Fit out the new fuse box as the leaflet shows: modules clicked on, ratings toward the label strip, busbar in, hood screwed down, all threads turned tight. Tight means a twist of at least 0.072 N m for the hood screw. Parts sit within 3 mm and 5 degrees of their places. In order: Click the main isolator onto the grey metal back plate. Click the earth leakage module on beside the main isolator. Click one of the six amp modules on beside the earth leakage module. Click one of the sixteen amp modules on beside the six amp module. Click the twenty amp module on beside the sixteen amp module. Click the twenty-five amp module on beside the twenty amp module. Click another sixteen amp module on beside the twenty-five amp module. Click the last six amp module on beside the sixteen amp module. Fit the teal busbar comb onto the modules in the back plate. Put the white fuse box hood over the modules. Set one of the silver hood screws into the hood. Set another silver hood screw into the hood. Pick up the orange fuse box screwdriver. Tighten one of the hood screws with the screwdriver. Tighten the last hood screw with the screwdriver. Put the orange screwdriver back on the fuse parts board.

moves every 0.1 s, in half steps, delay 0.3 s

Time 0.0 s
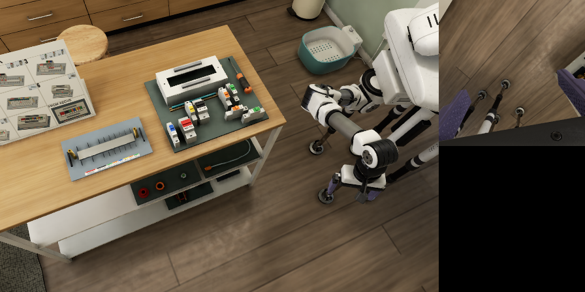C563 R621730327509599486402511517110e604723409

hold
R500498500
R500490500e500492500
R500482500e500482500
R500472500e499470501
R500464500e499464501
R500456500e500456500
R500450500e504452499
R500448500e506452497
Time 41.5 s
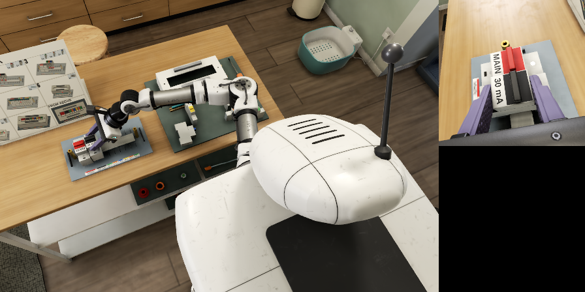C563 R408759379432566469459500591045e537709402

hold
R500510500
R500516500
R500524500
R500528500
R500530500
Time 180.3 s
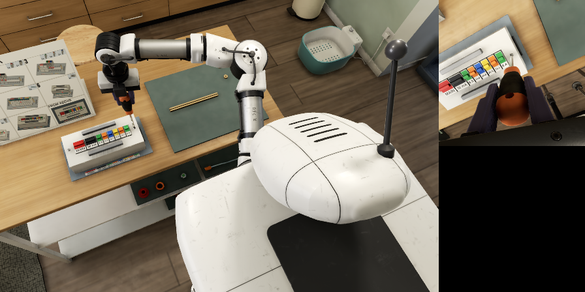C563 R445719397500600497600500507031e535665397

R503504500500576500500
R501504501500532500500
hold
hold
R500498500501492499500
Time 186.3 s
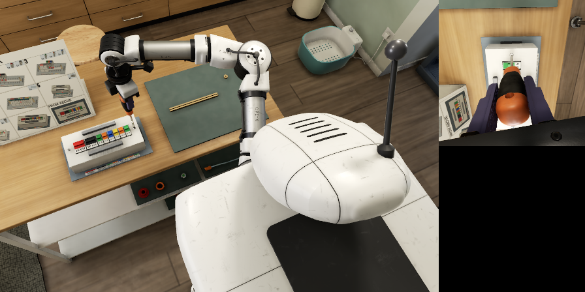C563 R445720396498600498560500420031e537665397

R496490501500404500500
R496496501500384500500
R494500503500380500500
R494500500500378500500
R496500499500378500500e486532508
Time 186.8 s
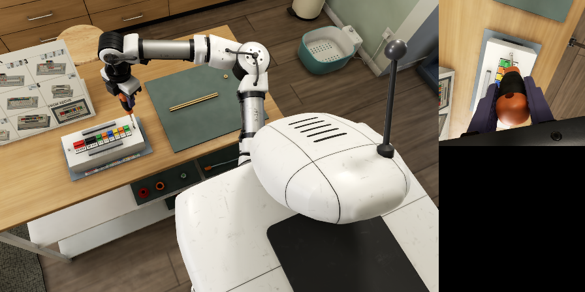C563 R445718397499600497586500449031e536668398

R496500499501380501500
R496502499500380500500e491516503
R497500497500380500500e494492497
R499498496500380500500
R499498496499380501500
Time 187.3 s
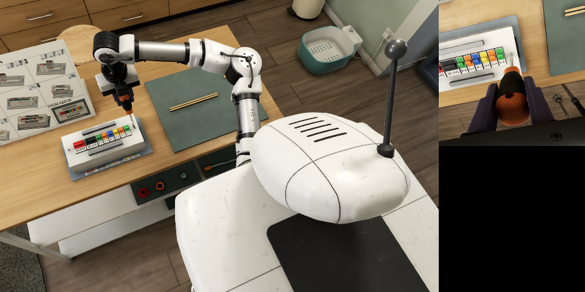C563 R444718397501600498586500552031e532675400

R499500496499378501500e500500500
R501502496500378500500e506486497
R503500494500380500500
R503498494500380500500
R503500497500380500500e507504502
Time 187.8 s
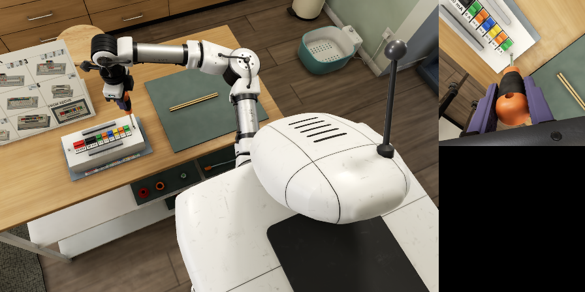C563 R443718396502600500495500600031e531675400

R504502499500380500500e510492499
R506500497500378500500
R504500499500378500500
R504500501500380500500e507518504
R504500501500380500500e510494499
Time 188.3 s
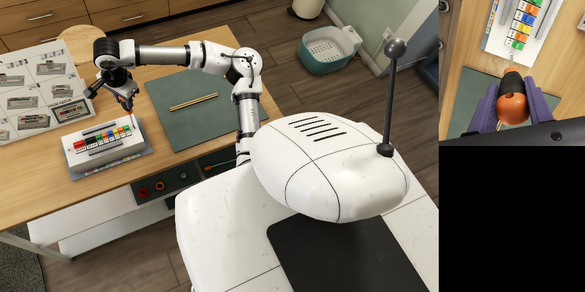C563 R444718395500600503410499543031e533675400

R504500501501388499500
R503504500501426499500
R500510500500478500500
R500510500500544500500
R497506500500594500500
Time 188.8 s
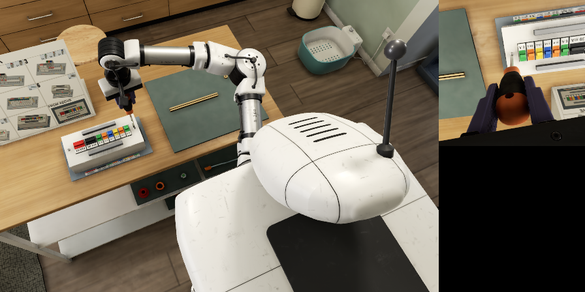C563 R445718395497600502418499442031e536676401

R496504499500618500500
R494504500500622500500
R494504500500624500500
R494504503500624500500e492482494
R494504503500624500500
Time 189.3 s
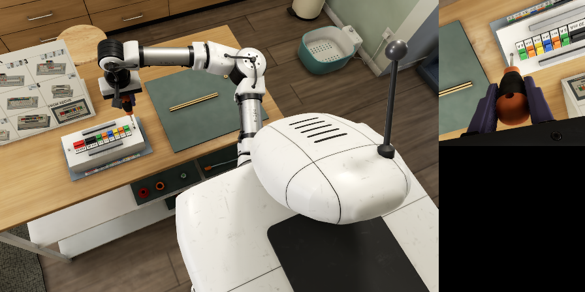C563 R445720395498600503402499480031e535674400

R496504504500624500500
R497504506501624501500
R497504506501624501500
R498504507501624499500e499480493
R500504506501624499500e499504501
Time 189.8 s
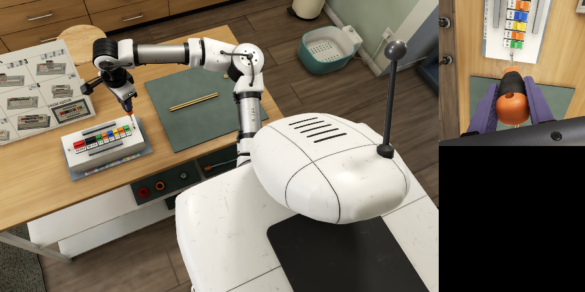C563 R444720395501600502437499577031e533668398

R501504504503624500500
R503504506503624500500e506498500
R503504506500626500500e506506503
R503504506500626500500
R504504504501624499500e510504502
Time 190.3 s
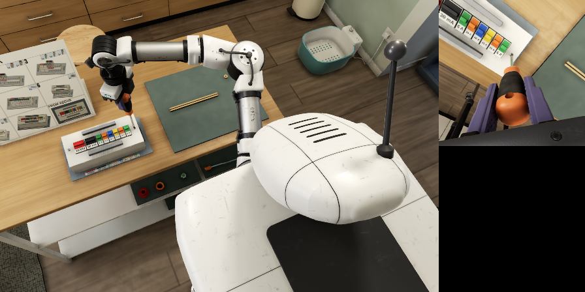C563 R444720396502600499539500592031e533665397

R504504501501624499500e511506503
R504504501501624499500e513502502
R506504500500624500500e513496499
R504504499501624499500e511508503
R503504497501616499500
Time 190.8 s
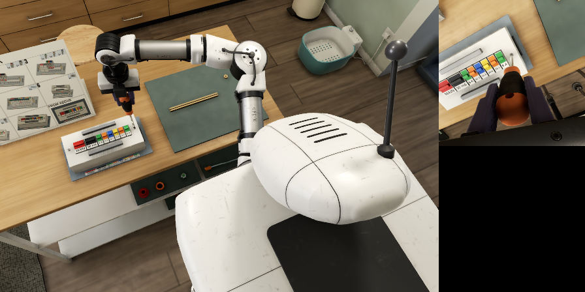C563 R444720397500600497600500507031e535666398

R503504500500576500500
R503504500500532500500
hold
hold
R499498501501492499500
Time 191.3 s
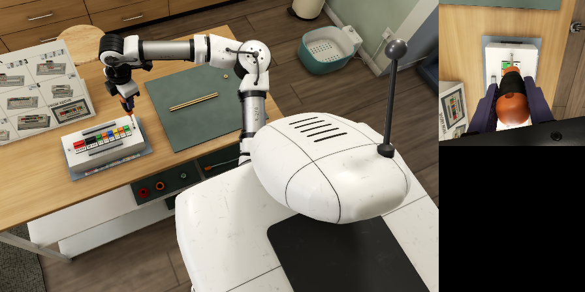C563 R445720396498600498562500422031e537664397

R499492501501478499500
R499490501500444500500
R499492501500410500500
R496496501500392500500e488534511
R494498503500390500500
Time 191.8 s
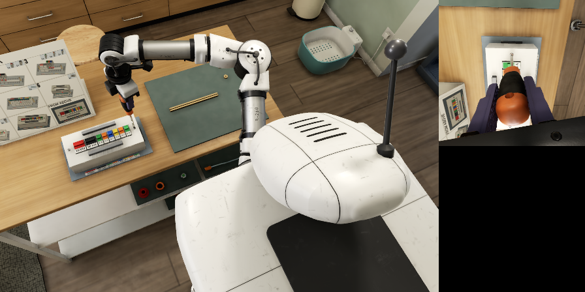C563 R445719396498600498565500424031e537664397

R494500500500390500500
R496500499500388500500
R497500497500388500500
R497500500500390500500
R497502497500390500500
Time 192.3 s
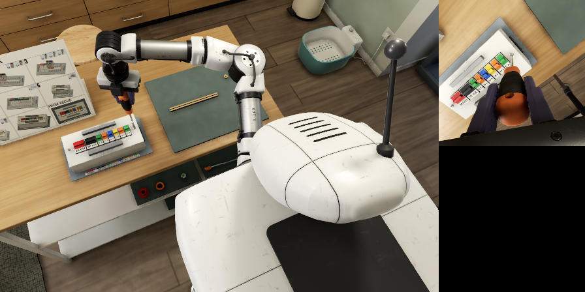C563 R444718397500600498600500503031e534671399

R497500497500390500500e497502500
R499500496500388500500e499494499
R499500496500388500500
R499500496499390501500
R500500497499390501500e504494499
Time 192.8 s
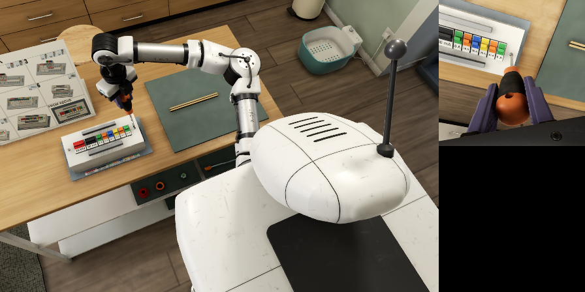C563 R444718396502600500552499586031e532675400

R503500497500390500500
R503500497501396499500
R500506497500432500500
R500512500499480499500
R500510500500538500500
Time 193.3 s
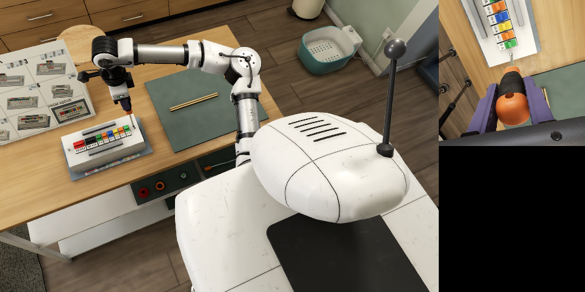C563 R444718395501600502457499590031e532674400

R497506503500580500500
R499506504500600500500
R499506504500604500500
R499506504500606500500
R500506506500606500500
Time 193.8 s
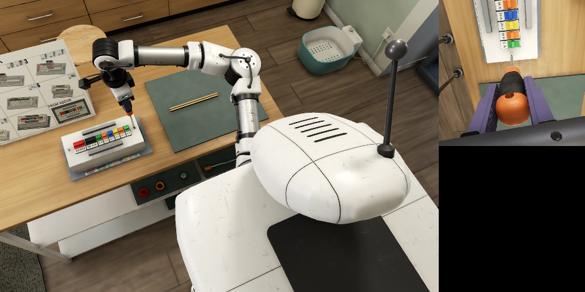C563 R444720395501600502455499589031e532675400

R501506504500606500500
R501506504501606499500e506490497
R503506503501606499500
R503506503500598500500
R503506503500564500500
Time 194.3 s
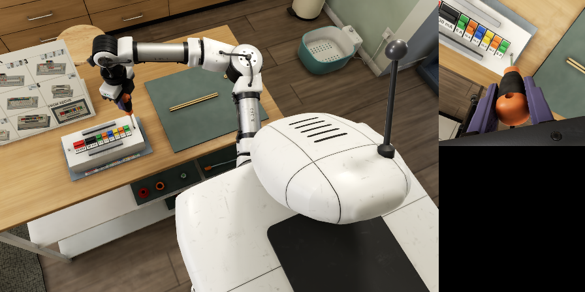C563 R444720396502600499544500590031e532670399

hold
R499506501501506499500
hold
hold
R501504501
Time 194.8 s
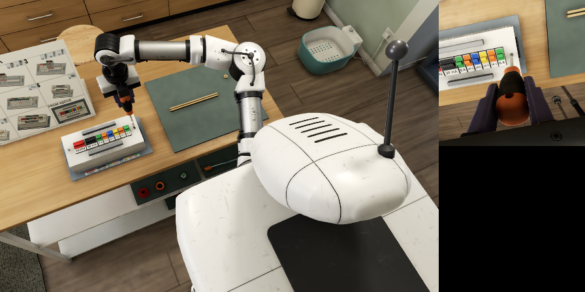C563 R444720397501600498590500545031e534667398

R501504501500508500500
R501504501500544500500
R503506500500584500500
R503506500500606500500e510502502
R503506500500604500500e510510504
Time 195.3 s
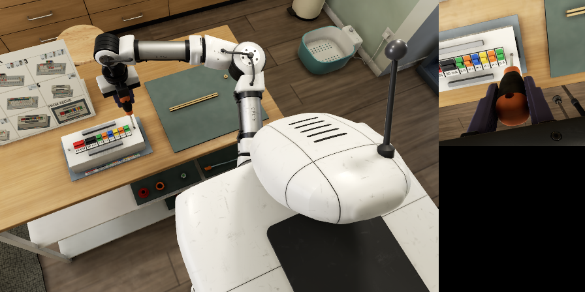C563 R444720397501600498591500542031e534667398

R503506500500568500500
R500506500500528500500
R500506500
hold
R500506500500500500500
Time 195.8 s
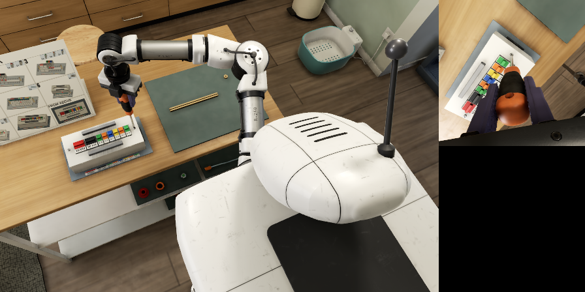C563 R445720397499600497595500470031e536666398

R500502500500490500500
R497496500500480500500
R492476497500478500500
R480456491500478500500
R465454484501450501500
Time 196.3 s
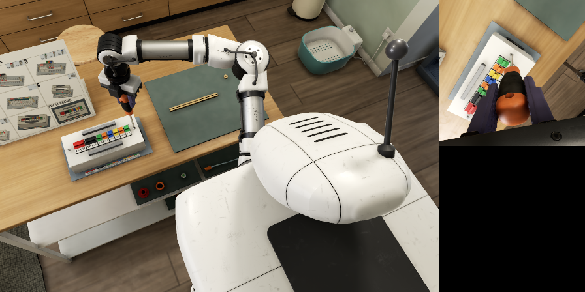C563 R445720397499600498596500471031e536666398

R452468479500416503500
R450484476500398503500
R452492476500394503500
R455496479501394504500
R459498481501394504500
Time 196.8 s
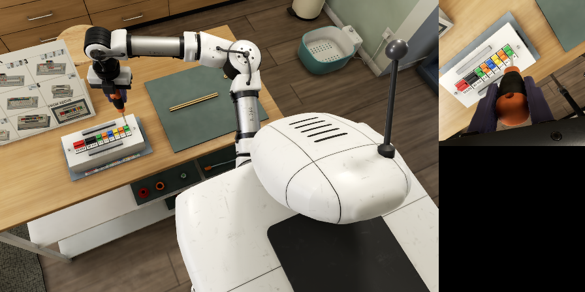C563 R438712394499600498599501511031e528665397

R461502482501394504500
R462502481501394501500
R464500482501394501500
R464498482501394504500e461524494
R465500484501394504500
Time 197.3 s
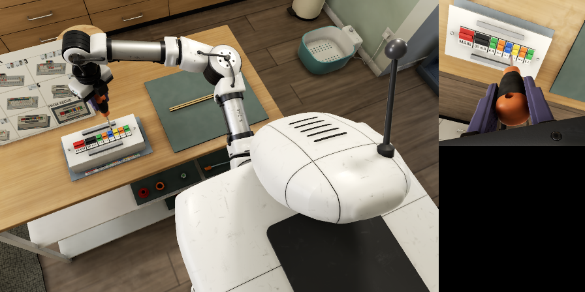C563 R427711389499600498549502587031e516670396

R466502482503392503500e466502488
R466500482503392503500e471484484
R466498482501394501500
R466500482501394501500
R465502481501394501500
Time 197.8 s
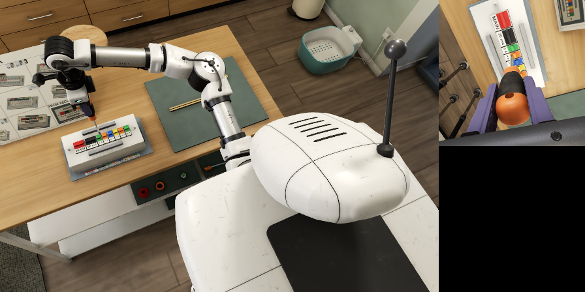C563 R418711384498600499458500591031e506674394

R465500481503394503500
R464498482503394503500
R462500481504392501500
R461502479503392500500
R459502478503394500500
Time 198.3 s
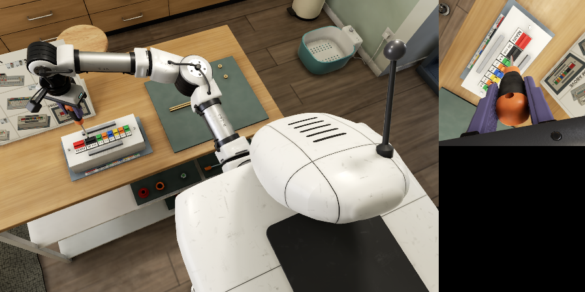C563 R409711380498600499402498519031e497675390

R458502479503396500500
R458510479503400503500
R462522481503410503500
R476530487503434500500
R489530494503460500500
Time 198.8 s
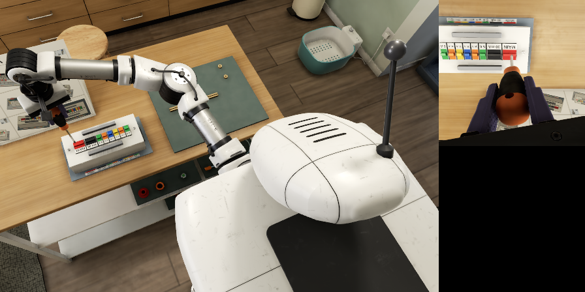C563 R398711374497600500428498431031e487676384

R496520499500482500500
hold
R500500500500498500500
hold
hold
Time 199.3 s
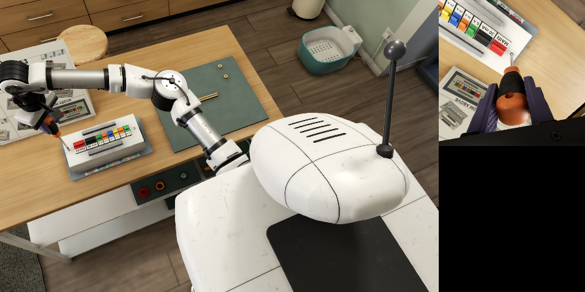C563 R393717372497600500471499404031e482680381

R500502500
R500506500
R500508500
R500508500500508500500
R499508499500548500500
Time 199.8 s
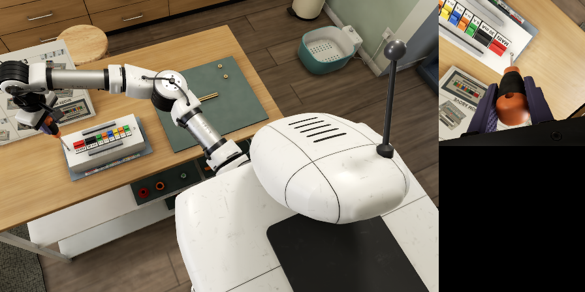C563 R393718372497600500472499404031e482680382

R497508497500594500500
R497508497500620500500
R496508499500624500500
R496508499500624500500
R494508500500626500500
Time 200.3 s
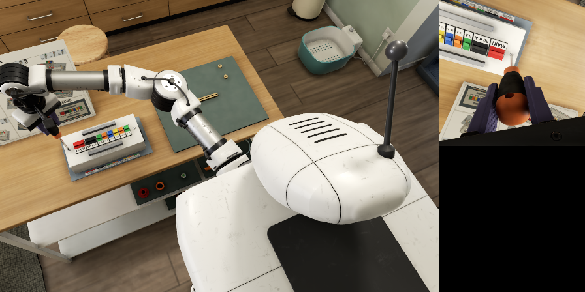C563 R392719371497600501434499425031e482680381

R494508500500626500500e490502493
R496508501500624500500e492506494
R496506501500624500500
R496506504500626500500
R496506504500626500500
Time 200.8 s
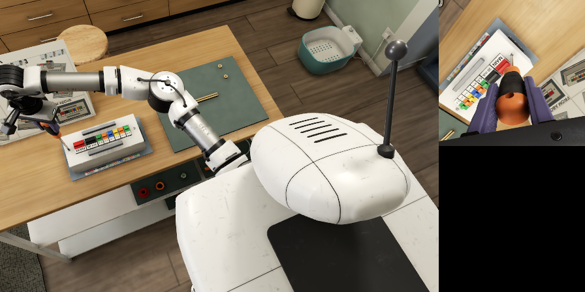C563 R391719371500600502403499525031e480678379

R499506504500624500500
R499506504500624500500
R499506504500624500500
R500506506501624499500
R501506504501624499500
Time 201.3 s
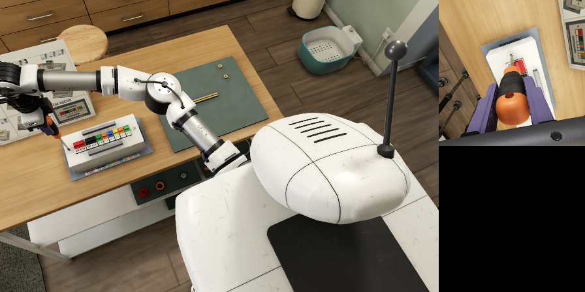C563 R391719372502600500478500598031e478678378

R501506504500626500500
R504506504500626500500
R503506503500626500500
R504506501501624499500
R503506500501624499500
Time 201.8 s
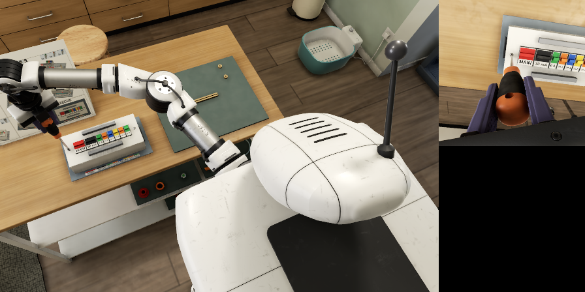C563 R391719373501600498578500563031e479676378

R506506500500624500500
R504506499500626500500
R504506499500616500500e510496507
R501506499499576499500
hold
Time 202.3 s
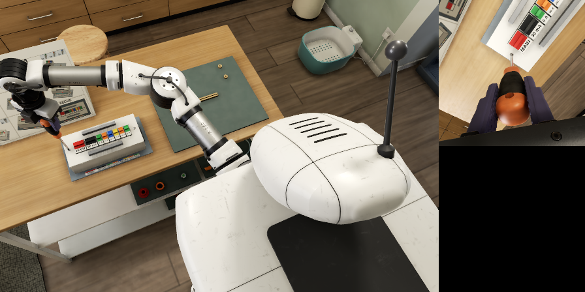C563 R392719373498600497591500459031e482674380

R500506500500506500500
hold
hold
R499500501499492499500
R499492501499478499500
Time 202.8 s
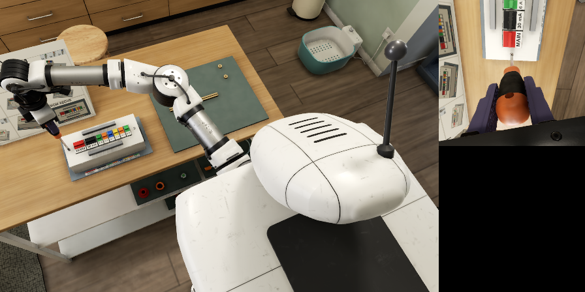C563 R393719372497600498565500424031e483673380

R497490503500440500500
R499490501500402500500
R496496501500384500500
R494500500500380500500
R494502500500380500500
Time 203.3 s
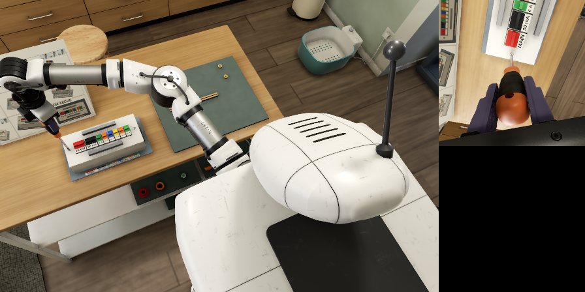C563 R392718373498600497584500446031e483673380

R497500500500380500500
R497500497500380500500
R497500497499380501500
R497500497500378500500
R497500497500378500500
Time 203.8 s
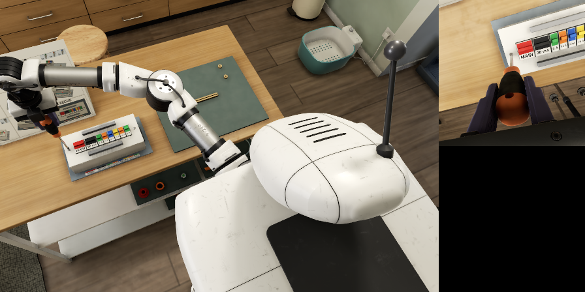C563 R391718373501600498588500547031e479675378

R499500496500380500500
R500500494499380501500
R501500496499380501500
R501500496500378500500
R503500497500378500500
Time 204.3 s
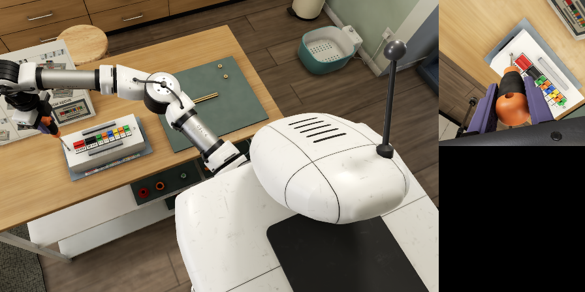C563 R391718372502600500500500600031e478676377

R503500497500380500500
R504500499500380500500
R504500499500380500500
R503500500499380499500
R504500501499380499500
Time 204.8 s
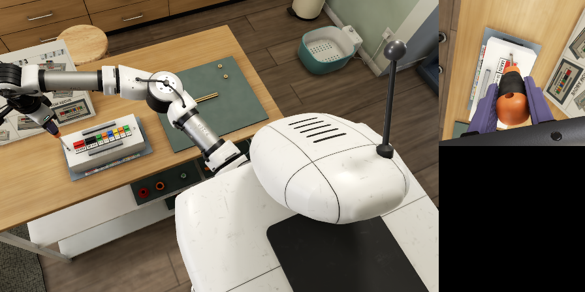C563 R391718371500600502412499548031e479677378

R504500501500378500500
R504500501500386500500
R503506500500426500500
R500512500500480500500
R499510499500544500500e497508500
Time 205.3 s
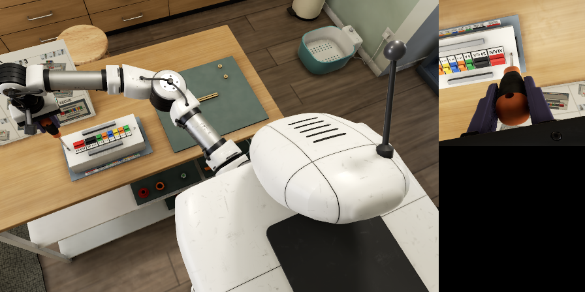C563 R392718371497600502416499445031e481678381

R496506499500594500500e493506496
R496506499500618500500
R494506500500624500500
R496506501500624500500
R496506501500624500500
